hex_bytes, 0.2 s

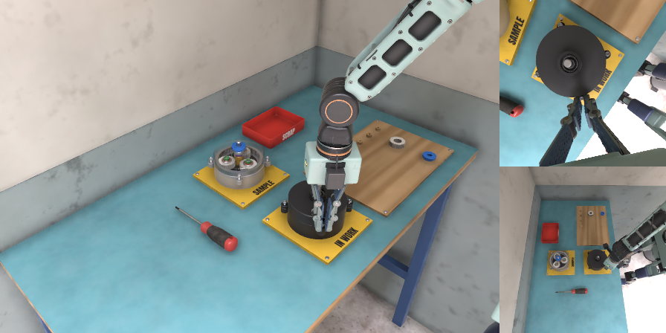R 148 640 661, -1 100 0, 100 1 1, 8. Base. Camera 1583, -1 60 80, 100 1 0

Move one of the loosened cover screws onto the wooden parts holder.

7FC7FC7C9800800800FFF800800800
